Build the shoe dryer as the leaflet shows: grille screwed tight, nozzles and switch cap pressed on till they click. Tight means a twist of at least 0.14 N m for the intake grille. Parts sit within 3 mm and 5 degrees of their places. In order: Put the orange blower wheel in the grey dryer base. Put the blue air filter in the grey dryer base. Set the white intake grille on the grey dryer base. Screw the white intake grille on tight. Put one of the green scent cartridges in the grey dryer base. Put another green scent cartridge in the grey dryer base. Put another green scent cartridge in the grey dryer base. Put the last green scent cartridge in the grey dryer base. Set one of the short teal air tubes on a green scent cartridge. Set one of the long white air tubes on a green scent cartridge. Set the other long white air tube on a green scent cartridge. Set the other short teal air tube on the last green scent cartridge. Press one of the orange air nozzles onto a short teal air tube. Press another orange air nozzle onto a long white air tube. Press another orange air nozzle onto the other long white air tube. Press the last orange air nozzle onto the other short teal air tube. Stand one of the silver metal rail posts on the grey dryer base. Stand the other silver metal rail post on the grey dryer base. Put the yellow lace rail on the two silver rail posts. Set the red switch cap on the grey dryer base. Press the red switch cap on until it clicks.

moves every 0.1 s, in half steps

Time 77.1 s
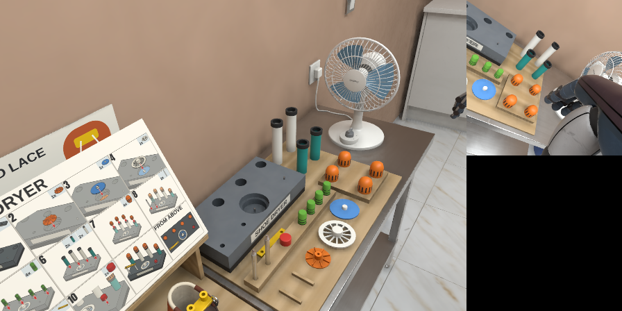C535 R624607420500600500443500582081t513490603i518589604m503590605r489590602l476588586e690550443

hold
R500496500
R500482500e500482500
R500466498e500464500
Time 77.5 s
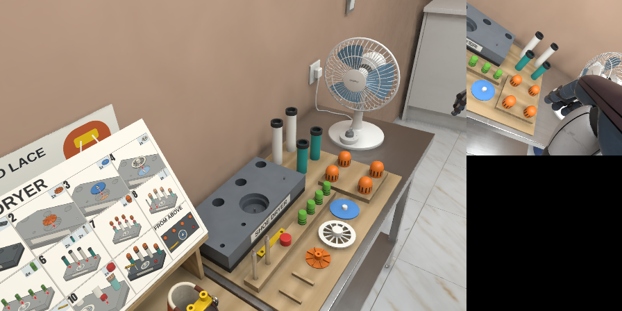C535 R624604420500600500443500582081t513490603i518589604m503590605r489590602l476588586e690549443

R500454498e500456500
R500448498e502456500
R500448500e502456500
R500456500e500458500
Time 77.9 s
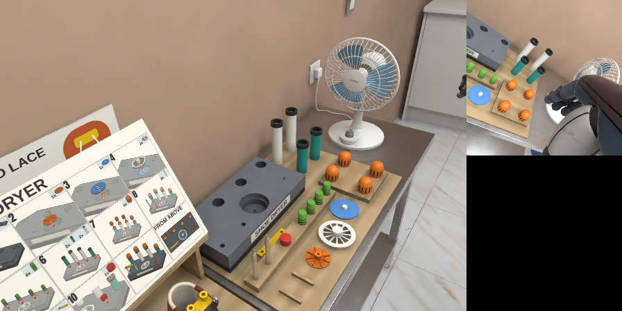C535 R624593420500600500443500582081t513490603i518589604m503590605r489590602l476588586e690539443

R498462498e498460500
R498462498e498460500
R498462498e500458500
R500472500e498460500
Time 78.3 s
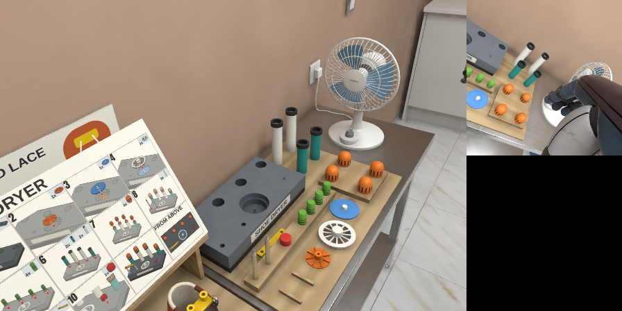C535 R624586420500600500443500582081t513490603i518589604m503590605r489590602l476588586e690530443

hold
hold
hold
hold
hold
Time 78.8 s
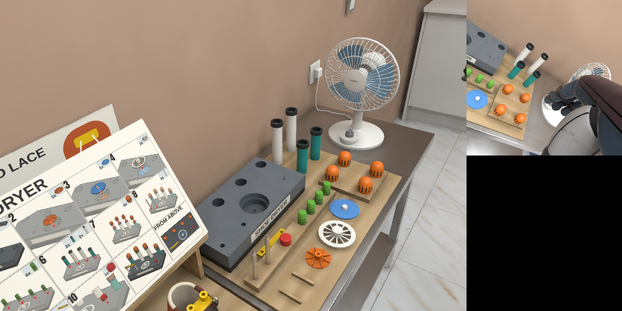C535 R624585420500600500443500582081t513490603i518589604m503590605r489590602l476588586e690527443

B500501501
B503505506
B508514516
B513523528
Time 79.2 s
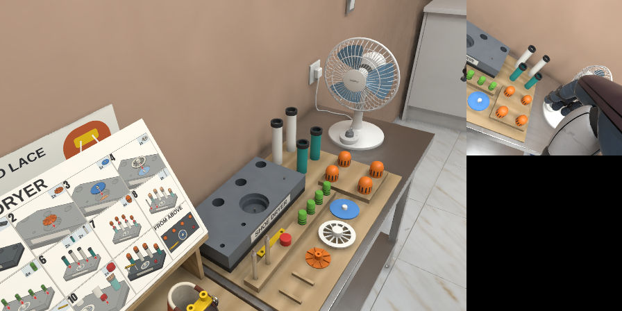C535 R622584418499600500441500581081t513490603i518589604m503590605r489590602l476588586e686527443

B518532538
B522541547
B525547554
B528553562
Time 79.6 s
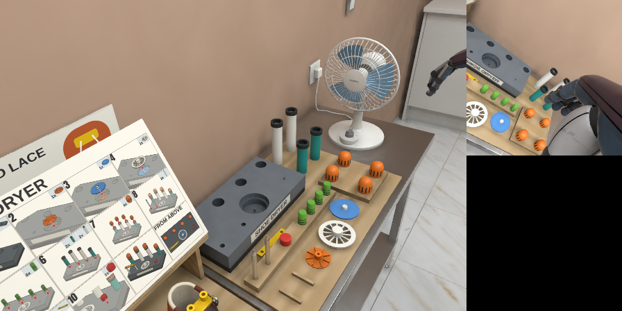C535 R597585405500600500430500572081t513490603i518589604m503590605r489590602l476588586e658528437

B529556566
B530559568
B530560569
B530559569
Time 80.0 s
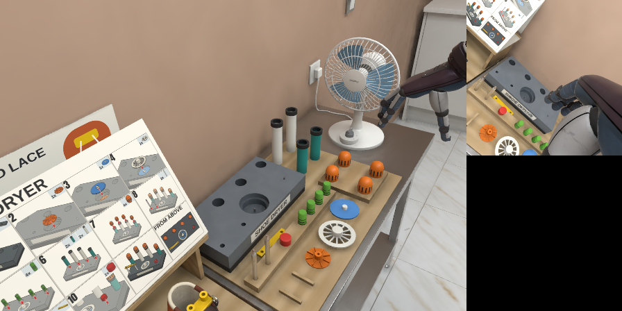C535 R570585383500600500419500558081t513490603i518589604m503590605r489590602l476588586e620527424

B529557567
B527552560
B525547554
B521540547
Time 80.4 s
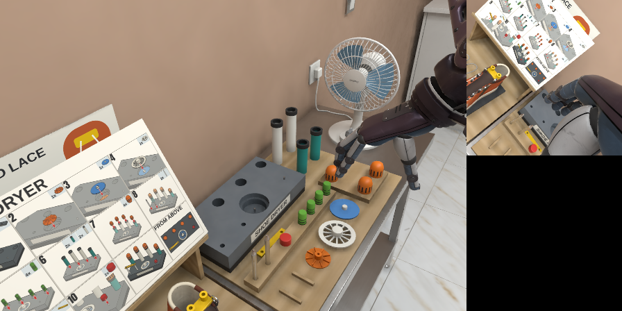C535 R543585350500600500408500540081t513490603i518589604m503590605r489590602l476588586e588527404

B517532538
B513524528
B508514517
hold
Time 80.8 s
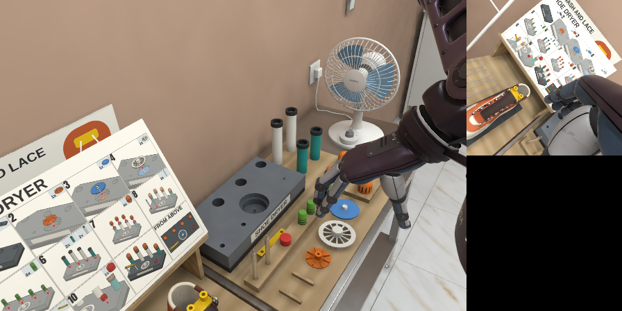C535 R534585334500600500405500531081t513490603i518589604m503590605r489590602l476588586e574527392

hold
hold
hold
hold
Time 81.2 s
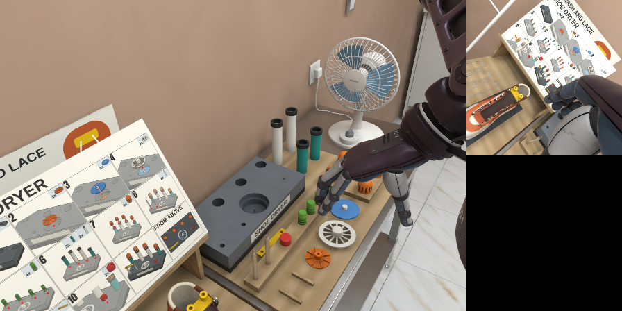C535 R535585335500600500405500531081t513490603i518589604m503590605r489590602l476588586e574527392

hold
hold
hold
hold
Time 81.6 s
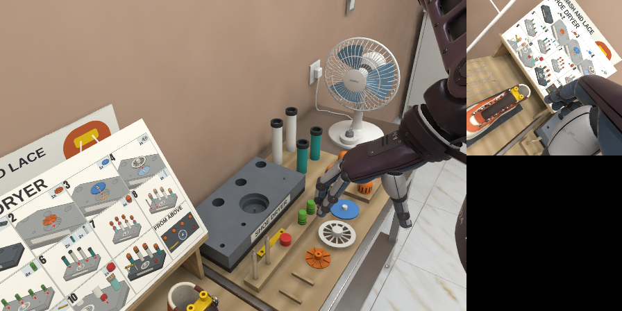C535 R535585335500600500405500531081t513490603i518589604m503590605r489590602l476588586e574527392

Rr500498500
Ri501500500m501500500r500479500l501492504
Ri502500500r501454487l503466504
Rm502500500r502450465l506448486
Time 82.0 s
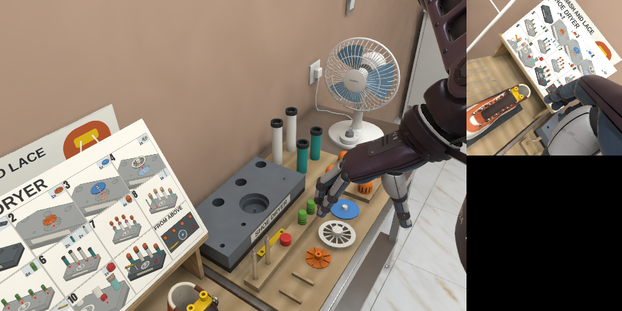C535 R535585335500600500405500531081t513490603i519589604m504590605r490566601l477576591e574527392

Rr502467455l505456464
Rr501490469l503479463
Rr501499486l500497479
Rr500500496l500500494
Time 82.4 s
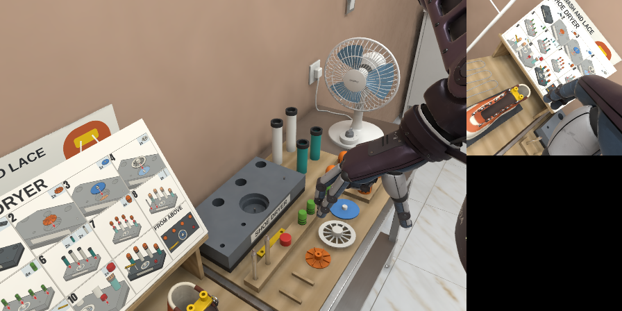C535 R535585335500600500405500531081t513490603i520589604m505590605r491534559l482532555e574527392

Rl501500498
R502504498493502497500r500500499
R504512497482508488500l500500498
R507520495467514479500e485512535
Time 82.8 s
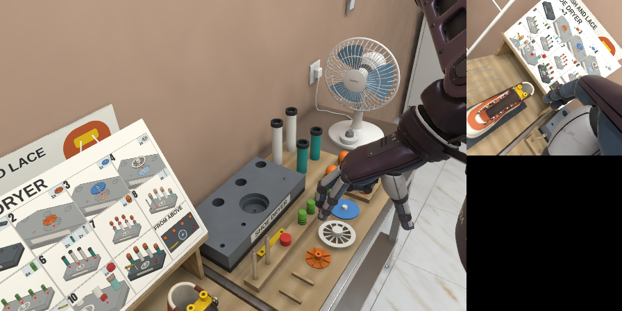C535 R535586334503600494406505534081t513489603i520589604m505590605r492534556l482532552e573528394

R511524492449524469500e481518551
R515526490433536457500l500501499e472528569
R514520488421548445500e466540584
R510510486409562430500e466554598
